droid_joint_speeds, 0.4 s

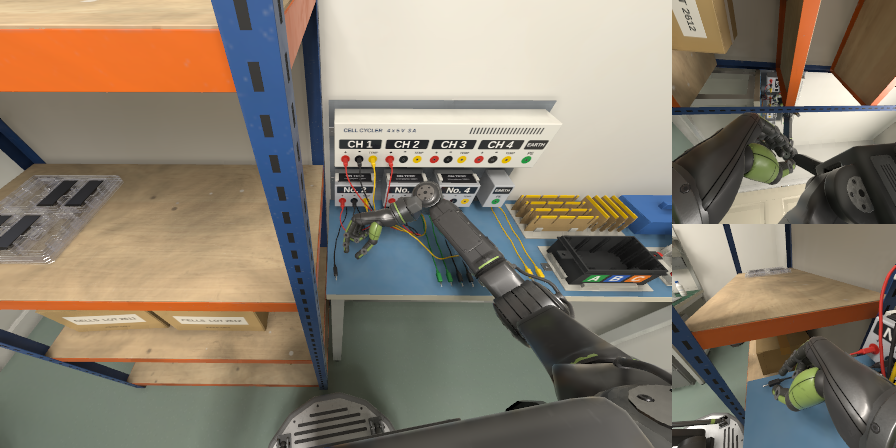R joints 36 29 -30 75 96 -79 -24, 463 -112 79, -48 48 -73, 62 78 10, 7, tips 15 31 124, 16 63 126, 6 44 74, -10 41 66, -21 39 60. L joints -45 13 12 76 145 -104 -17, 70 212 48, -6 -75 66, -96 22 15, 10, tips 15 -34 125, 21 -59 126, 4 -59 126, -13 -60 122, -28 -62 109. Torso joints 444. Base. Head -9 49. Camera 97 -13 611, 65 -10 -75, -15 -99 0

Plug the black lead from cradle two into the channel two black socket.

[0.73, -0.71, -0.44, -1.53, -0.08, -0.83, -1.33, 0.93, 0.000, 0.000, 0.000, 0.000, 0.000, 0.000, 0.000, 0.000, 0.000, 0.000, 0.000, 0.000, 0.000, 0.000, 0.000, 0.00, 0.00, 0.00, 0.00, 0.00, 0.00, 0.00, 0.90, 0.000, 0.000, 0.000, 0.000, 0.000, 0.000, 0.000, 0.000, 0.000, 0.000, 0.000, 0.000, 0.000, 0.000, 0.000, 0.000, 0.000, 0.000, 0.000, 0.00, 0.00]
